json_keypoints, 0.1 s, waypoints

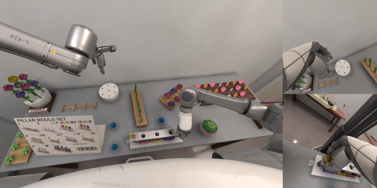R 306 -263 116, 0 0 -100, -97 23 0, 35, tips 14 25 134, 26 76 135, 6 76 135, -10 43 71. L 584 139 382, 0 0 -100, -98 -17 0, 40, tips 14 -23 134, 25 -79 136, 6 -79 135, -11 -43 71. Base. Head -6 55. Camera 127 -9 785, 56 -6 -82, -11 -99 0
{"right": {"points": [305.8, -263.1, 235.6, 333.3, -269.3, 115.7, 279.4, -256.4, 115.5], "thumb": [14.3, 24.7, 134.1], "index": [25.6, 76.4, 135.3], "middle": [6.5, 76.4, 135.4], "ring": [-10.3, 43.1, 70.9]}, "left": {"points": [584.6, 138.5, 501.9, 554.7, 133.8, 381.9, 613.7, 144.3, 381.8], "thumb": [14.0, -22.6, 134.3], "index": [25.5, -78.7, 135.5], "middle": [6.3, -78.6, 135.1], "ring": [-10.6, -43.3, 71.0]}, "base": [0.0, 0.0, 0.000], "head": [-0.106, 0.965]}

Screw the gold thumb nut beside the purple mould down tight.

{"right": {"points": [307.8, -259.7, 236.9, 333.6, -248.5, 116.9, 282.2, -272.1, 117.0], "thumb": [14.0, 24.9, 134.1], "index": [25.7, 77.1, 134.8], "middle": [6.9, 77.0, 135.9], "ring": [-10.3, 43.0, 70.9]}, "left": {"points": [584.0, 139.3, 501.8, 554.2, 134.2, 381.8, 614.3, 144.0, 381.9], "thumb": [14.1, -22.6, 134.3], "index": [25.4, -79.3, 135.5], "ring": [-10.6, -43.0, 71.0]}, "head": [-0.096, 0.965]}
